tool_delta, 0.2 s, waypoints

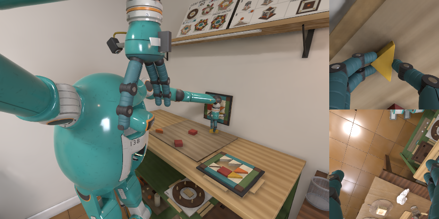R -33 83 292, 0 100 0, 39 0 92, 126, tips 0 -75 146, 12 74 147, -12 74 147. L 384 495 1127, 0 100 0, -12 0 -99, 22, tips 0 20 145, 12 -19 146, -12 -20 146. Base. Camera 534, 0 28 96, 100 0 0

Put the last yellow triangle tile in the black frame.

R500500500 L500500484500500500485t500489496i500507498m500509497 B500500500
